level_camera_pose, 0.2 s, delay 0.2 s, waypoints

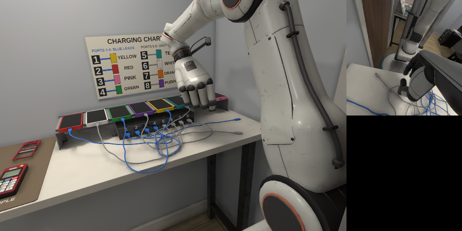R 109 231 648, 24 97 9, 16 5 -99, 4, tips 25 48 154, 25 85 157, 9 62 105, -14 57 94, -30 56 85. Base. Camera 343, -2 36 93, 100 7 0
R527558412524597509516505401004t500500500i500500500m500500500r500500500l500500500 B500500500

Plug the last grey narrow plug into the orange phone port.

R541568415529596502487506401004t500499501l500500498
